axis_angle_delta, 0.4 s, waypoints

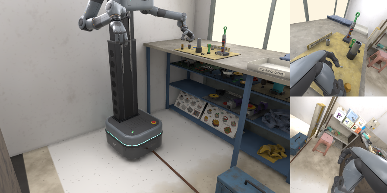R 379 -326 1017, -1 0 -100, 93 -37 -1, 22, tips 17 19 107, 26 73 109, 6 44 75, -13 40 66. L 157 493 923, 27 -69 -67, -81 -54 23, 22, tips 17 -20 108, 26 -73 109, 6 -44 75, -13 -40 67. Base. Camera 1404 -1009 1242, -71 58 -40, 64 77 -2

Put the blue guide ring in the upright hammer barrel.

right position: 0.0 0.0 0.0; gripper: 2.3; thumb: 0.0 -0.1 0.0; index: 0.0 0.0 0.0; middle: 0.0 0.0 0.0; ring: 0.0 0.0 0.0
left position: 1.1 3.2 -0.3; rotation: 0.86 0.21 -0.46 17.2; gripper: 2.3; thumb: 0.0 0.0 0.0; index: 0.0 -0.1 0.1; ring: 0.0 0.0 0.0
base: 0.0 0.0 0.0
